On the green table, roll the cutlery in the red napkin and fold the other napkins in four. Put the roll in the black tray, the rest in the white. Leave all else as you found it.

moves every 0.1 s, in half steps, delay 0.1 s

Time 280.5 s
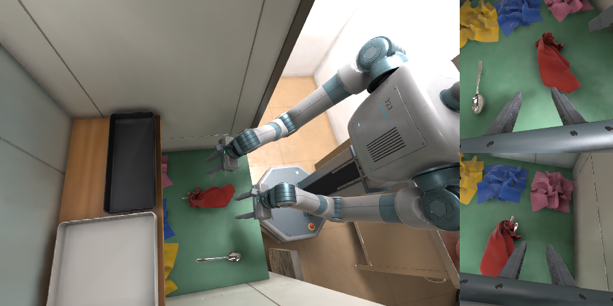C565 R502732335450586493487500599044e591718386 L535743294452588497497502600066e639727290

L503522565504486499500e496500509
L498522560e492500500
L493524555e486498491
L492526551e487498495
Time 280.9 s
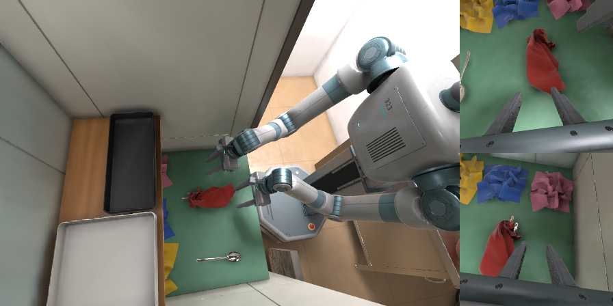C565 R502732335450586493487500599044e591718386 L535747306453588494487500599066e639727292

L491526545e489498504
L492524540e486498501
L493520532e483500489
L494520520e486500481
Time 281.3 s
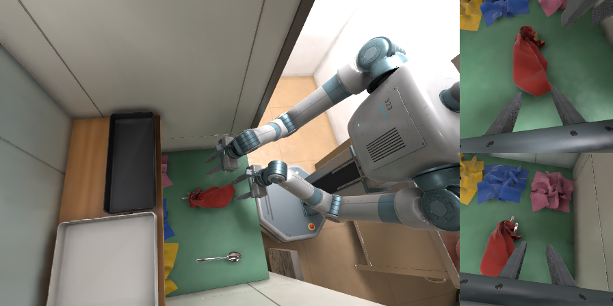C565 R502733335450586493487500599044e591718386 L533752315453588494487500599066e637727292

L496520511e491500486
L497520505
L498520502
L498518502
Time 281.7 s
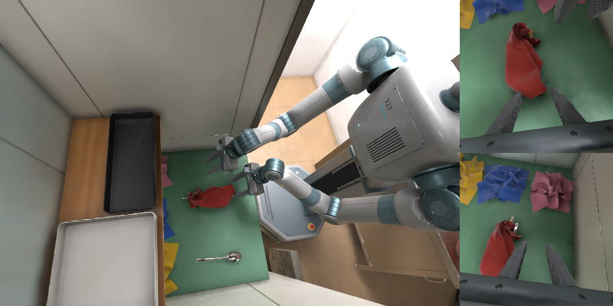C565 R502732335450586493487500599044e591718386 L532756318453588494487500599066e636727289

L498518502
L498518500
L498512500
hold
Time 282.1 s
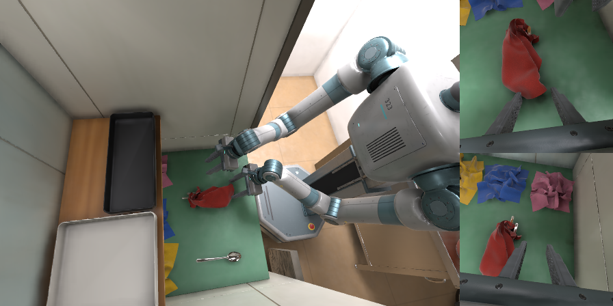C565 R502732335450586493487500599044e591718386 L531760318453588494487500599066e636727289

hold
hold
hold
hold
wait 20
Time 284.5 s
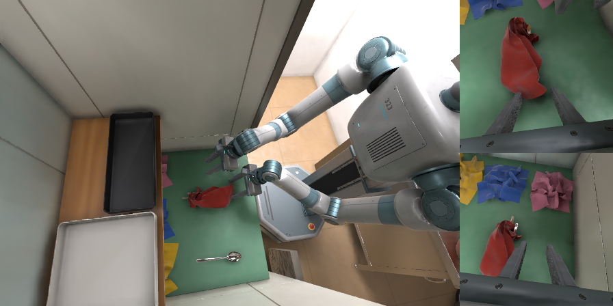C565 R502732335450586493487500599044e591718386 L531760318453588495487499599066e636727289

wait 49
L500500500500500500494
hold
L498500498500500500494
hold
